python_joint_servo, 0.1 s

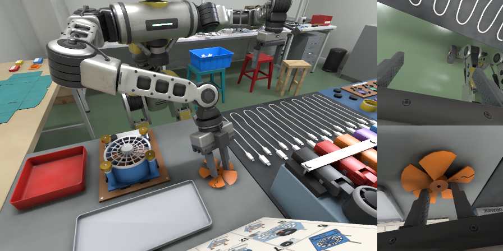R joints 86 17 -105 86 -118 64 71, 538 -26 823, 42 5 -91, -14 99 -1, 35. L joints 123 100 -106 132 -83 106 -146, 266 381 972, 0 0 -100, 0 -100 0, 110. Torso joints 367. Base. Camera 789 -259 1223, -70 38 -60, 47 88 0
right.servo_j([1.498, 0.293, -1.832, 1.501, -2.053, 1.118, 1.246])
right.gripper.move(0.035)
left.servo_j([2.154, 1.745, -1.853, 2.305, -1.444, 1.852, -2.549])
left.gripper.move(0.110)
torso.move(0.367)
base.move(0.000, 0.000, 0.000)

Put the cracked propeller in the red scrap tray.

right.gripper.move(0.000)
